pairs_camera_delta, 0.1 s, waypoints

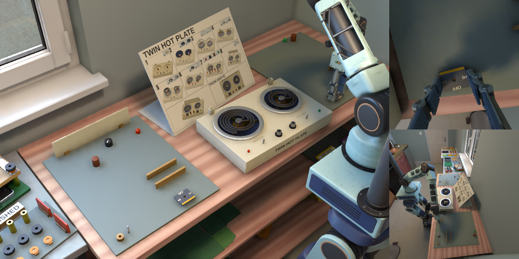R 529 -141 1722, 1 75 67, 69 -49 54, 50. Base. Camera 1085, -1 -75 -67

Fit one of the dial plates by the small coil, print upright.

position x=+0 y=-11 z=-10 rotation rx=+0.1 ry=-0.4 rz=-0.3 grip=-9 | base forward=+0 left=+1 turn_left=+0.0
